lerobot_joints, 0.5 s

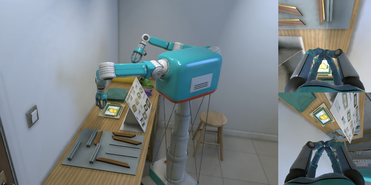R joints 85 5 -47 52 91 -80 -89, 491 144 397, -13 57 -81, -81 41 41, 5, tips 0 -9 124, 9 0 123, 0 9 123, -9 0 123. L joints 11 99 -43 112 -94 58 115, 285 537 178, -2 3 -100, -5 100 3, 1, tips 0 6 121, 7 0 122, 0 -8 122, -7 0 122. Torso joints 579. Base. Camera -1107 1143 1079, 74 -49 -46, -54 -84 4
{"right_j1.pos": 85.2, "right_j2.pos": 5.3, "right_j3.pos": -46.5, "right_j4.pos": 52.4, "right_j5.pos": 91.0, "right_j6.pos": -80.4, "right_j7.pos": -89.1, "right_grip.pos": 4, "right_thumb_x.pos": 0.0, "right_thumb_y.pos": -9.5, "right_thumb_z.pos": 123.6, "right_index_x.pos": 9.0, "right_index_y.pos": 0.0, "right_index_z.pos": 123.0, "right_middle_x.pos": 0.0, "right_middle_y.pos": 9.3, "right_middle_z.pos": 123.2, "right_ring_x.pos": -9.0, "right_ring_y.pos": 0.0, "right_ring_z.pos": 123.0, "left_j1.pos": 11.0, "left_j2.pos": 99.4, "left_j3.pos": -43.1, "left_j4.pos": 111.8, "left_j5.pos": -94.1, "left_j6.pos": 58.1, "left_j7.pos": 114.9, "left_grip.pos": 0, "left_thumb_x.pos": 0.0, "left_thumb_y.pos": 6.4, "left_thumb_z.pos": 121.2, "left_index_x.pos": 7.1, "left_index_y.pos": 0.0, "left_index_z.pos": 121.6, "left_middle_x.pos": 0.0, "left_middle_y.pos": -7.6, "left_middle_z.pos": 121.7, "left_ring_x.pos": -7.5, "left_ring_y.pos": 0.0, "left_ring_z.pos": 121.7, "t1.pos": 578.9, "forward.pos": 0.0, "left.pos": 0.0, "turn_left.pos": 0.0}

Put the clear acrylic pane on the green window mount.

{"right_j1.pos": 85.2, "right_j2.pos": 5.3, "right_j3.pos": -46.5, "right_j4.pos": 52.4, "right_j5.pos": 91.0, "right_j6.pos": -80.4, "right_j7.pos": -89.1, "right_grip.pos": 3, "right_thumb_x.pos": 0.0, "right_thumb_y.pos": -9.1, "right_thumb_z.pos": 123.0, "right_index_x.pos": 9.2, "right_index_y.pos": 0.0, "right_index_z.pos": 123.1, "right_middle_x.pos": 0.0, "right_middle_y.pos": 8.7, "right_middle_z.pos": 122.9, "right_ring_x.pos": -9.2, "right_ring_y.pos": 0.0, "right_ring_z.pos": 123.1, "left_j1.pos": 28.1, "left_j2.pos": 76.6, "left_j3.pos": -45.0, "left_j4.pos": 112.9, "left_j5.pos": -106.9, "left_j6.pos": 79.9, "left_j7.pos": 133.1, "left_grip.pos": 0, "left_thumb_x.pos": 0.0, "left_thumb_y.pos": -19.6, "left_thumb_z.pos": 99.2, "left_index_x.pos": -29.8, "left_index_y.pos": -1.0, "left_index_z.pos": 81.6, "left_middle_x.pos": 0.0, "left_middle_y.pos": 30.2, "left_middle_z.pos": 81.8, "left_ring_x.pos": 30.5, "left_ring_y.pos": -1.0, "left_ring_z.pos": 81.7, "t1.pos": 578.9, "forward.pos": -0.1, "left.pos": 0.0, "turn_left.pos": 0.0}
